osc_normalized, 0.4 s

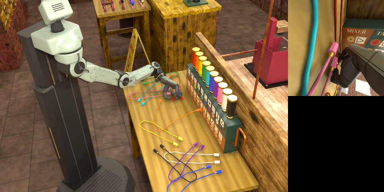R 312 561 5, 47 -68 -56, 82 57 0, 10, tips 22 38 128, 23 83 130, 8 53 90, -13 48 80. Base. Camera 1251 -811 1331, -52 60 -61, 78 62 -6

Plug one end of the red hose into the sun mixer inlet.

[0.000, 0.000, 0.000, 0.000, 0.000, 0.000, 1.00, 0.014, 0.116, -0.059, 0.023, -0.144, -0.059, 0.000, 0.000, -0.035, 0.000, 0.000, -0.026, 0.000, 0.000, 0.000]
